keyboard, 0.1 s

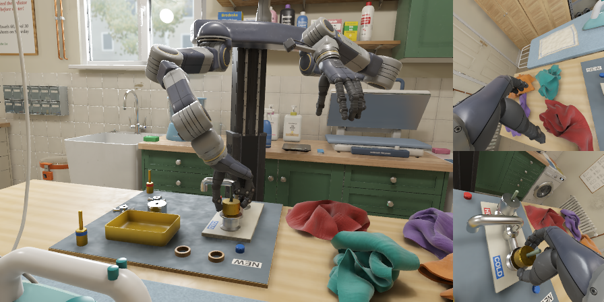R 18 268 730, 0 100 0, 85 0 53, 50, tips 15 15 124, 24 80 125, 6 79 125, -10 41 62, -22 40 56. L 266 42 783, 0 100 0, -28 0 96, 96, tips 15 12 123, 21 -106 124, 4 -106 125, -13 -107 122, -28 -104 102. Base. Camera 352, 0 18 98, 100 -3 0

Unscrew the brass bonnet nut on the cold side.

R> e12 ring 0 0 1 little 0 0 1
